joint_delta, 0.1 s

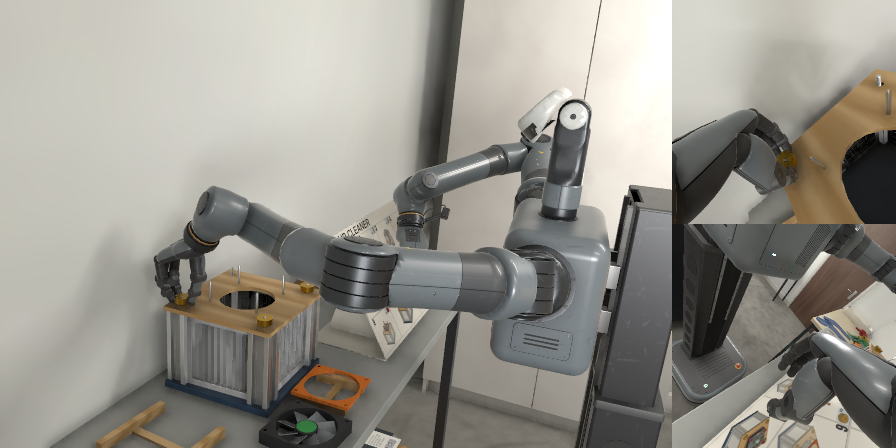R joints 88 107 -86 142 138 -62 -71, 336 -195 135, 0 0 -100, -34 94 0, 44, tips 17 16 123, 26 77 124, 6 77 124, -13 40 66. L joints 85 69 -79 95 76 -55 42, 700 216 194, 0 1 -100, -99 17 0, 21, tips 17 -27 123, 25 -66 125, 6 -65 125, -13 -40 61. Torso joints 629. Base. Camera 61 1182 697, 32 -90 -29, -94 -35 6

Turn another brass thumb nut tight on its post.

R501500501500501499500501t499500500i500500500m500500500r500500499 L488493539426702533140485t501490498i500506498m500506498r500500498 B500500500
